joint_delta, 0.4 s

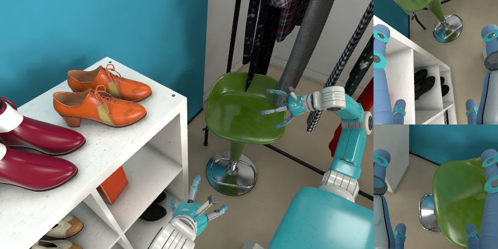R joints 8 92 64 130 -83 91 -24, 397 -395 215, 78 9 -62, -17 -92 -36, 126, tips 0 -73 123, 72 0 123, 0 72 123, -72 0 123. L joints 96 61 -15 118 -68 89 -59, 392 116 253, 21 -71 -68, -88 -44 18, 126, tips 0 73 123, 73 0 123, 0 -73 123, -73 0 123. Torso joints 146. Camera 237 348 898, 42 -52 -75, -79 -62 -1

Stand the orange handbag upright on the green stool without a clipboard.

R557488465504494523503500 L504498504503497503503500 T490
